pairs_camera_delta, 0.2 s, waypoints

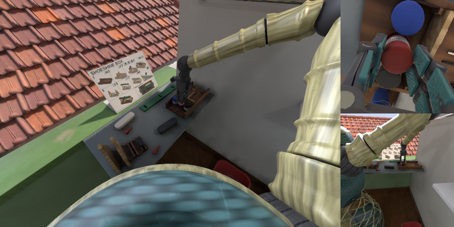R 79 -106 771, 0 66 76, 64 -58 51, 41. Base. Camera 609, 0 -66 -75

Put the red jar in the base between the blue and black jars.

position x=+0 y=+1 z=+1 rotation rx=+0.2 ry=+0.0 rz=+0.0 grip=-6 | base forward=+0 left=+0 turn_left=+0.0
